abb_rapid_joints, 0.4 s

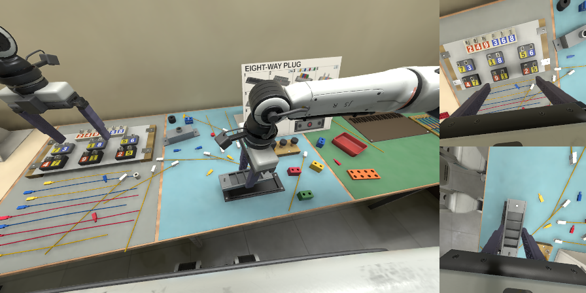R joints 97 36 -99 121 -88 83 -14, 362 -112 76, 0 1 -100, 99 14 0, 48. L joints 120 54 -124 82 108 -84 21, 510 390 147, 0 0 -100, 0 -100 0, 128. Torso joints 279. Base. Head -6 50. Camera 147 -8 482, 64 -6 -76, -10 -100 0
T_ROB_R: MoveAbsJ [96.9,36.2,-98.8,120.8,-87.7,82.6,-13.9], vmax, fine, tool0;
T_ROB_R: g_MoveTo 48.5;
T_ROB_L: MoveAbsJ [120.0,54.0,-123.9,81.5,108.4,-84.2,21.4], vmax, fine, tool0;
T_ROB_L: g_MoveTo 128.0;
Set_torso [279.2];
Set_base [0.0,0.0,0.0];
Set_head [-5.7,49.8];

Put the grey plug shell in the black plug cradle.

T_ROB_R: MoveAbsJ [94.2,41.6,-102.8,123.1,-92.7,80.1,-13.5], vmax, fine, tool0;
T_ROB_R: g_MoveTo 38.4;
T_ROB_L: MoveAbsJ [120.2,54.0,-123.9,81.7,108.3,-84.2,21.6], vmax, fine, tool0;
Set_head [-5.6,49.8];
